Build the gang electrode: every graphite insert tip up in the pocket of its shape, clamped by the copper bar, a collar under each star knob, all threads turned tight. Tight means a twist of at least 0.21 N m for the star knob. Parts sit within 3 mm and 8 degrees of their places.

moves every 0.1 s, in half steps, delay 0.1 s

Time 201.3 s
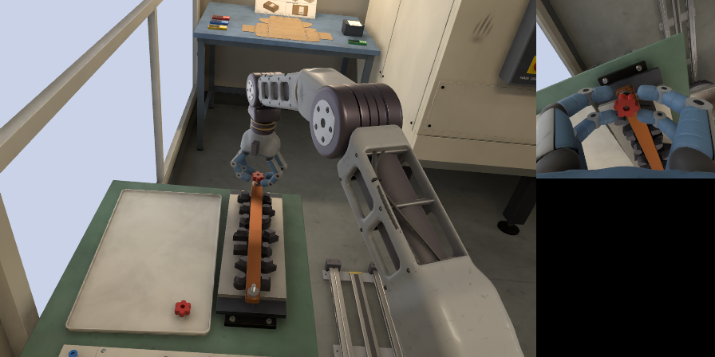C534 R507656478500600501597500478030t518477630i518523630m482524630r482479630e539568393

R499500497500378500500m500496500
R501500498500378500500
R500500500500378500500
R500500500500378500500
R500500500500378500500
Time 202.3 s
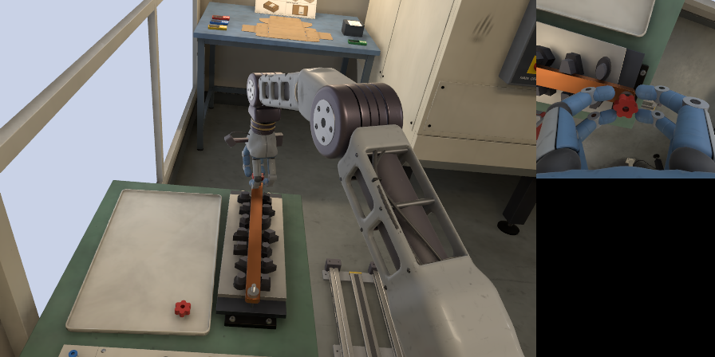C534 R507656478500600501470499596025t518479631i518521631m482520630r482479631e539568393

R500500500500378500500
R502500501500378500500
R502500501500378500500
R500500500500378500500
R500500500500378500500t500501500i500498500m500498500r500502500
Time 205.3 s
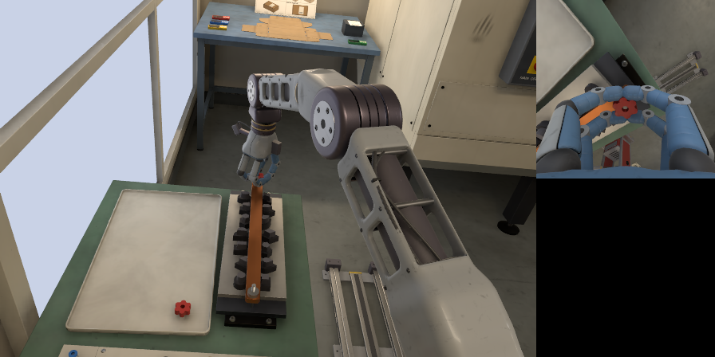C534 R508657478500600500566500575000t518491629i518504629m482508629r482495629e539569393

R497498501500620500500
R497498501501620498500
R497498501501620498500i500487491m500482488
R497498501502620501500
R497498501502616501500
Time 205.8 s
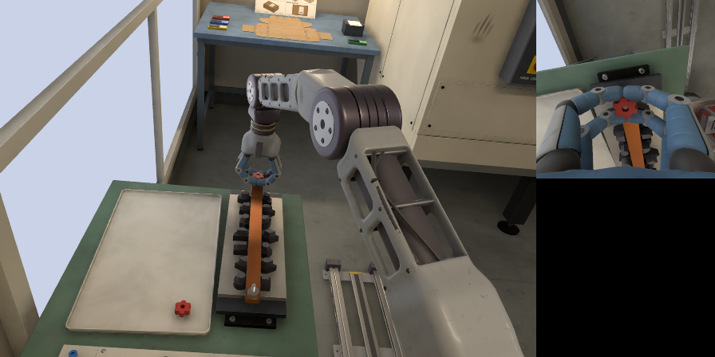C534 R508657478501600500599500487000t518491629i518504629m482508629r482495629e539569393

R497498501500596500500
R499498502500570500500
R499498502500538500500
hold
hold
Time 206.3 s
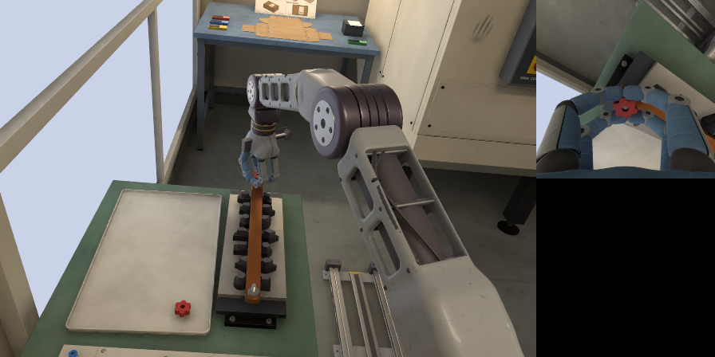C534 R508657478500600500555500417000t518491629i518504629m482508629r482495629e539568393

hold
Rt500505497i500493496m500490494r500508495
R499496502t500499500i500499500m500499500r500501500
R499496502500496500500i500501500m500499500r500499500
R499498502500494500500m500499500
R499498502500492500500t500500499i500500499m500500499r500500499
R500498500500488500500t500499499i500500499r500499499
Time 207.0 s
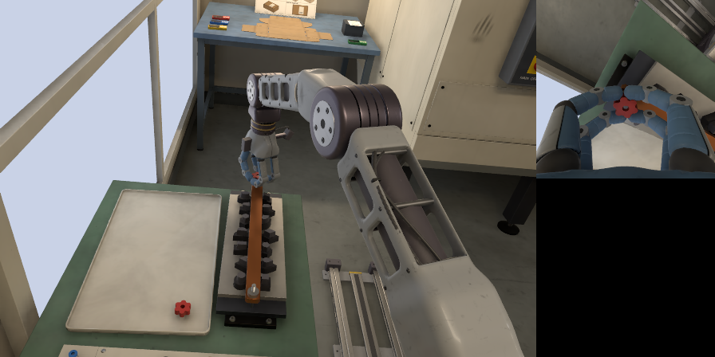C534 R507656478500600500556500417001t518489630i518507630m482510630r482494630e539568393

R500498500500476500500t500495500i500504499m500504499r500495499
R500498500500458500500t500489502i500512499m500509499r500488499
R499498502500426500500i500515500m500513500r500484500
R500500500500396500500t500495501m500508501r500488501
R498502499500382500500i500505501m500503501r500495502
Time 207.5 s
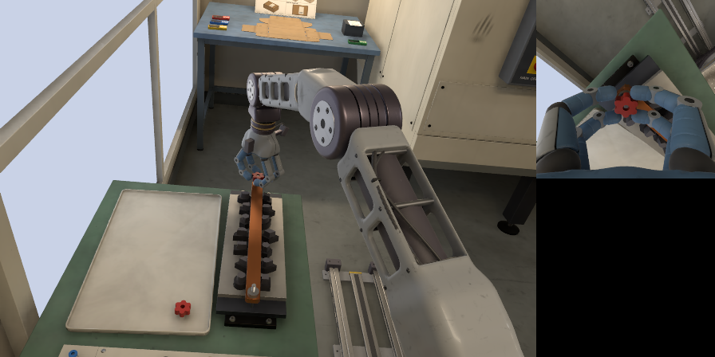C534 R507656478500600500580500440020t518480631i518517629m482517629r482484629e539569393

R498500499502380501500i500500501r500500501
R500500500502378501500r500502501
R501500498500378500500
R500500500500378500500
R500500500500378500500
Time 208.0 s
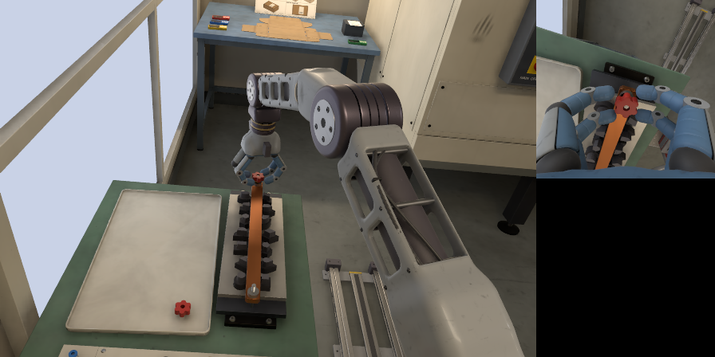C534 R507656478500600501591500542026t518479631i518521631m482521630r482479631e539568393

R500500500500378500500
R500500500500378500500
R500500500500378500500
R500500500500378500500
R500500500500378500500
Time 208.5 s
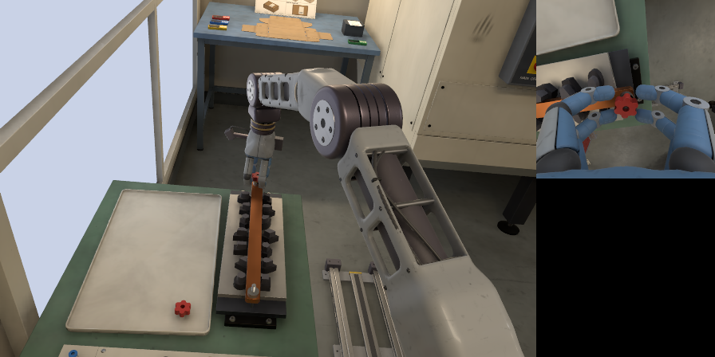C534 R507656478500600501503499600025t518479631i518521631m482521630r482480631e539568393

R500500500500378500500
R501500498500378500500
R501500498500378500500
R502500501500378500500
R501500503500378500500
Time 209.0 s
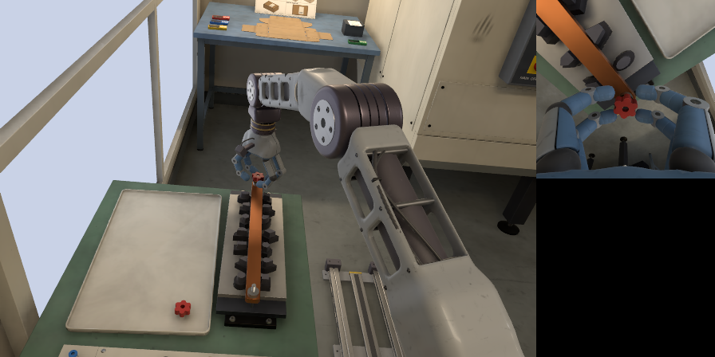C534 R507656478500600500412500548025t518479631i518521631m482521630r482480631e539568393

R500500500500378500500
R500500500500378500500t500501500i500498500m500499500r500502500
R500500500500378500500t500504500i500495500m500495500r500505500
R500500500500384500500i500495500r500505500
R500500500500408500500t500504500i500495500m500495500r500505500
